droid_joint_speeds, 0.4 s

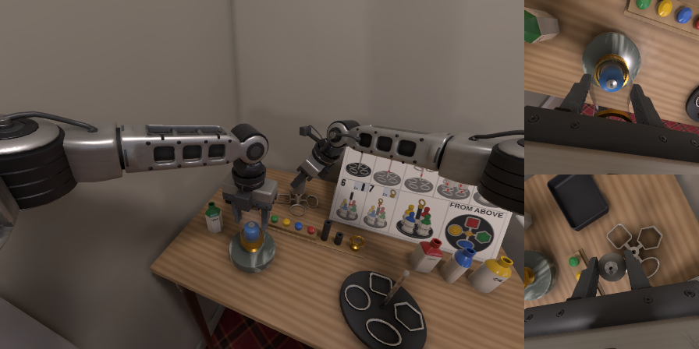R joints 86 33 -99 63 -78 52 -21, 631 -166 124, 32 35 -88, 74 -68 0, 37. L joints 93 7 -103 75 96 -78 -138, 477 -13 128, 0 0 -100, -42 -91 0, 58. Torso joints 428. Base. Camera 127 -8 517, 81 -7 -58, -9 -100 0

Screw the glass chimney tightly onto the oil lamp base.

[0.00, 0.00, 0.00, 0.01, 0.00, 0.00, 0.00, 0.69, 0.01, -0.01, 0.01, -0.02, 0.02, -0.03, -0.01, 0.23, 0.000, 0.000, 0.000, 0.000]
